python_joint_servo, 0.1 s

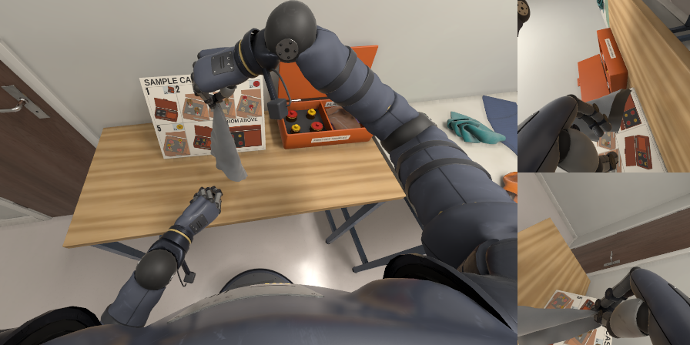R joints 66 25 -51 113 68 -71 -25, 504 40 1229, 47 18 -86, -5 98 17, 0, tips 15 44 124, 25 48 125, 6 48 125, -10 43 56, -22 42 51. L joints -28 26 -25 136 -10 -26 -48, 387 112 1000, 88 17 -44, -25 96 -14, 28, tips 15 -25 124, 23 -68 126, 6 -68 125, -10 -40 66, -21 -39 60. Torso joints 829. Base. Head -8 58. Camera 118 -9 1526, 52 -7 -85, -14 -99 0
right.servo_j([1.154, 0.428, -0.888, 1.977, 1.180, -1.232, -0.428])
right.gripper.move(0.000)
right.move_thumb(0.015, 0.044, 0.124)
right.move_index(0.025, 0.048, 0.125)
right.move_middle(0.006, 0.048, 0.125)
right.move_ring(-0.010, 0.043, 0.056)
right.move_little(-0.022, 0.042, 0.051)
left.servo_j([-0.497, 0.456, -0.436, 2.372, -0.177, -0.451, -0.830])
left.gripper.move(0.028)
left.move_thumb(0.015, -0.025, 0.124)
left.move_index(0.023, -0.068, 0.126)
left.move_middle(0.006, -0.068, 0.125)
left.move_ring(-0.010, -0.040, 0.066)
left.move_little(-0.021, -0.039, 0.060)
torso.move(0.829)
base.move(0.000, 0.000, 0.000)
head.move(-0.139, 1.013)

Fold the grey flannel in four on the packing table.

right.move_thumb(0.021, 0.083, 0.099)
right.move_index(0.016, 0.028, 0.115)
right.move_middle(0.003, 0.028, 0.111)
right.move_little(-0.021, 0.041, 0.051)
left.move_ring(-0.010, -0.041, 0.066)
left.move_little(-0.021, -0.039, 0.059)
